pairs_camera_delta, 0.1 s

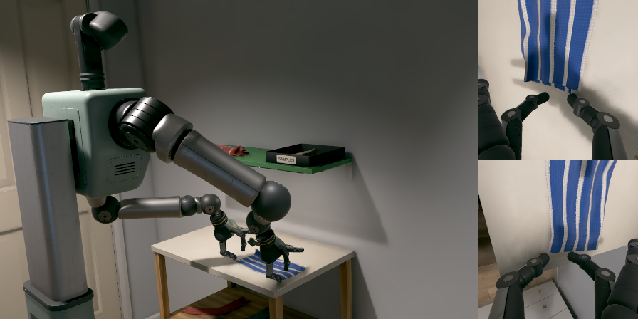R 143 376 1654, 36 80 49, 55 -60 58, 28, tips 0 -24 145, 23 102 129, 0 22 146, -23 102 129. L -5 345 1857, 42 80 42, -68 59 -43, 28, tips 0 24 145, 23 -102 129, 0 -22 146, -23 -103 129. Base. Camera 701, -6 -98 -18

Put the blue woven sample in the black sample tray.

R: position x=+7 y=-3 z=-13 grip=+1 thumb thumb_x=+0 thumb_y=+0 thumb_z=+0 index index_x=+0 index_y=+0 index_z=+0 middle middle_x=+0 middle_y=+0 middle_z=+0 ring ring_x=+0 ring_y=+0 ring_z=+0 | L: position x=-10 y=-5 z=+8 rotation rx=+0.1 ry=+0.0 rz=+0.0 thumb thumb_x=+0 thumb_y=+0 thumb_z=-1 index index_x=+0 index_y=+0 index_z=+0 middle middle_x=+0 middle_y=-1 middle_z=+0 ring ring_x=+0 ring_y=+1 ring_z=+1 | base forward=+0 left=+0 turn_left=+0.0
